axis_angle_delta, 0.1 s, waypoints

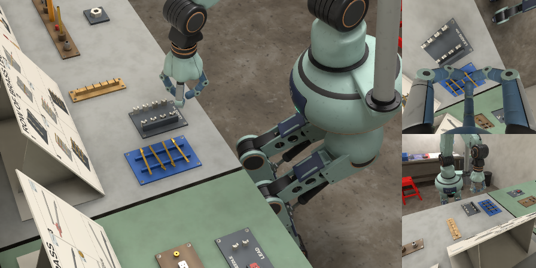R 402 187 908, 0 -1 -100, -67 75 -1, 15, tips 0 -18 132, 12 7 132, -13 7 132. Camera 615 1378 2005, -15 -69 -71, -98 18 4

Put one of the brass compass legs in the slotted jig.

position: 0.8 3.5 -2.2; rotation: 0.19 0.16 0.97 2.1; gripper: 1.7; thumb: 0.0 0.2 0.0; index: 0.2 0.1 0.1; middle: -0.1 0.1 0.1
